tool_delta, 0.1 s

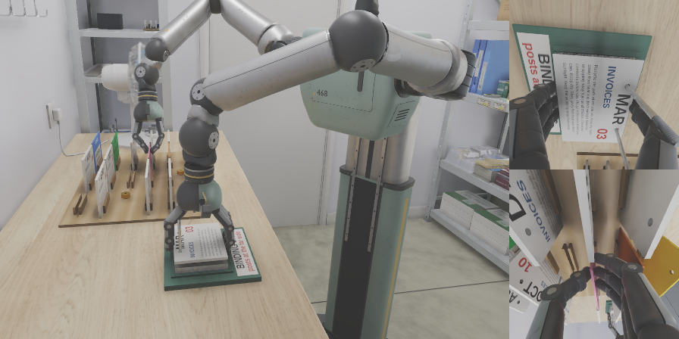R -317 382 1210, 7 94 -33, 98 0 21, 0, tips 0 -10 145, 23 6 147, 0 6 147, -23 7 146. L -103 441 747, -2 100 2, -98 -1 -20, 100, tips 0 61 145, 23 -57 147, 0 -57 147, -23 -56 147. Base. Camera 485, 1 34 94, 100 -3 0

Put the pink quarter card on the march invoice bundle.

R494499484t500510495i500494497m500493497r500495498 L500500499500500500486t500499500r500500500 B500500500
